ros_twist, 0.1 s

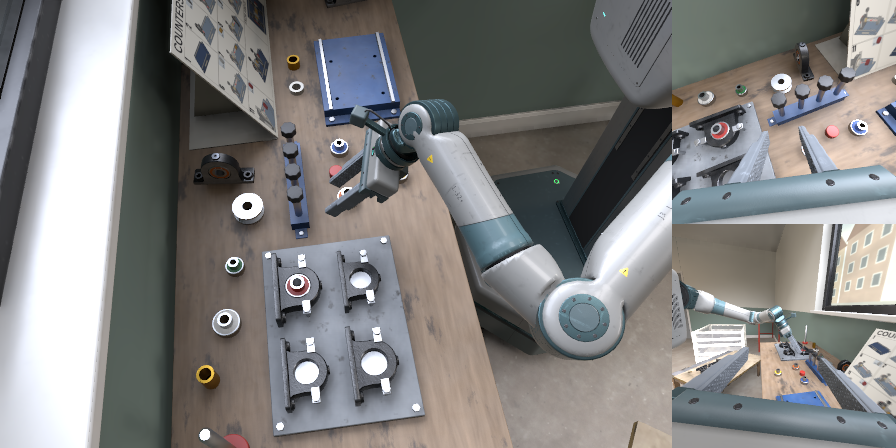R 458 -300 253, 26 96 -7, 96 -27 -10, 128. L 670 128 99, 55 -16 -82, -28 -96 -1, 54. Camera 727 674 937, -5 -50 -86, -99 17 -4

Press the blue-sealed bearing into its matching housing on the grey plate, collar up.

right_twist: {linear: {x: 0.000, y: 0.000, z: 0.000}, angular: {x: 0.00, y: 0.00, z: 0.00}}
right_gripper: {position: 0.128}
left_twist: {linear: {x: -0.046, y: -0.227, z: -0.006}, angular: {x: 0.00, y: 0.02, z: -0.23}}
left_gripper: {position: 0.054}
